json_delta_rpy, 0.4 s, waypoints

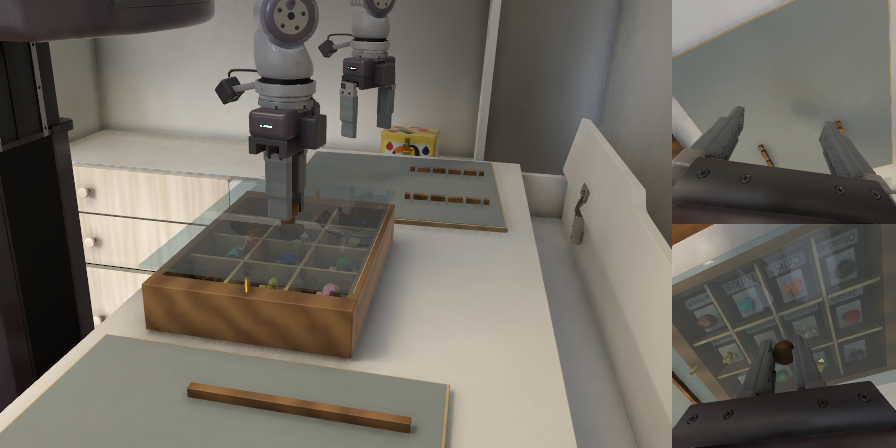R 310 -57 101, 0 0 -100, 17 99 0, 25. L 338 361 113, 0 0 -100, 47 88 0, 94. Base. Camera 519 -747 361, -19 91 -37, 98 22 2

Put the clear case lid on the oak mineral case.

{"right": {"position": {"x": -0.3, "y": -0.7, "z": -7.7}, "grip": 0.00}, "left": {"position": {"x": -0.2, "y": 0.1, "z": 0.1}, "rotation": {"roll": 0.1, "pitch": 0.0, "yaw": 0.0}}, "base": {"forward": 0.1, "left": 0.0, "turn_left": 0.0}}
